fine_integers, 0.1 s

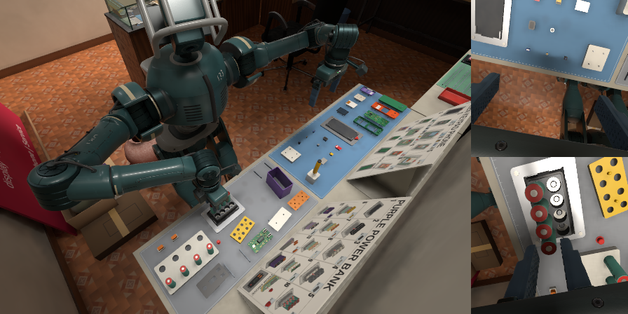R 364 -182 95, -1 0 -100, 100 1 -1, 26. L 353 335 234, 0 0 -100, 0 -100 0, 110. Base. Camera 669 -351 778, -46 40 -79, 66 75 0
36428,-18193,9464,-22103,-22244,53,2626,35281,33511,23407,31412,10,-2,11000,0,0,0

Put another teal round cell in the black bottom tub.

37911,-19491,10765,-22105,-22232,60,2761,35275,33505,23411,31413,10,0,11000,-9,8,1
